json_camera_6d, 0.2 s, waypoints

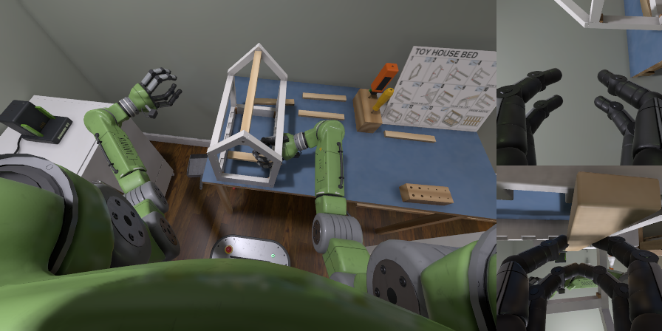R 34 -38 732, -87 26 42, 5 90 -44, 23, tips 18 -18 146, 18 21 146, -18 4 142, -18 -6 142. L -262 -287 687, 74 -61 30, 0 44 90, 40, tips 18 28 146, 18 -28 146, -18 -28 147, -18 28 147. Base. Camera 725, 0 -44 -90
{"right": {"position": [0.034, -0.038, 0.732], "rotation": [0.492, 0.364, 0.791, 0.049, 0.895, -0.442], "gripper": 0.023, "thumb": [0.018, -0.018, 0.146], "index": [0.018, 0.021, 0.146], "middle": [-0.018, 0.004, 0.142], "ring": [-0.018, -0.006, 0.142]}, "left": {"position": [-0.262, -0.287, 0.687], "rotation": [0.675, 0.663, -0.324, -0.002, 0.441, 0.897], "gripper": 0.040, "thumb": [0.018, 0.028, 0.146], "index": [0.018, -0.028, 0.146], "middle": [-0.018, -0.028, 0.147], "ring": [-0.018, 0.028, 0.147]}, "base": [0.000, 0.000, 0.000]}

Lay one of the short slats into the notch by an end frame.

{"right": {"position": [0.007, -0.022, 0.724], "rotation": [0.489, 0.368, 0.791, 0.039, 0.896, -0.441], "gripper": 0.009, "thumb": [0.019, 0.011, 0.131], "index": [0.018, -0.021, 0.123], "middle": [-0.018, -0.021, 0.125], "ring": [-0.018, 0.020, 0.125]}, "left": {"position": [-0.261, -0.287, 0.686], "rotation": [0.675, 0.663, -0.323, -0.003, 0.440, 0.898], "gripper": 0.041, "thumb": [0.018, 0.028, 0.146], "index": [0.018, -0.028, 0.146], "middle": [-0.018, -0.029, 0.146], "ring": [-0.018, 0.029, 0.146]}, "base": [0.000, 0.000, 0.000]}
